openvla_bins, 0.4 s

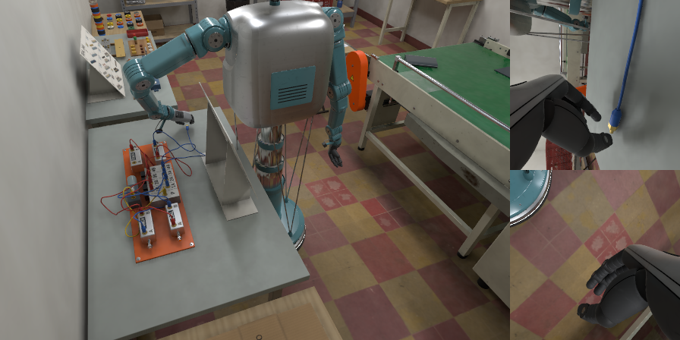R 464 -30 1883, 44 89 6, -18 2 98, 25, tips 15 27 124, 21 67 125, 4 67 126. L -340 -235 1702, -2 14 99, -99 11 -3, 12, tips 15 -27 124, 15 -66 126, 6 -44 74. Base. Camera 1795, 2 -75 -67

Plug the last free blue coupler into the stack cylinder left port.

128 128 128 128 128 128 67 128 128 128 128 128 128 128 128 128 129 142 129 128 128 128 18 128 124 128 128 132 128 128 128 128 128 128 128
